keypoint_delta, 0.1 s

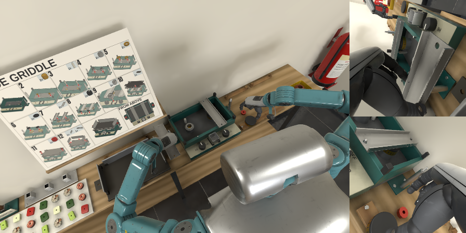R 278 838 551, -1 100 0, -74 0 68, 49, tips 15 3 124, 15 90 126, 7 43 74. L -136 794 403, -26 82 51, -89 0 -46, 30, tips 15 -15 124, 15 -75 125, 6 -45 63. Base. Camera 912, -10 83 55, 99 12 0

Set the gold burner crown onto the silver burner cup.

R516525497504499497498499503t500500500i500500500m500500500 L500500500513499507486499493t501484498i502516497m500501501 B500500500
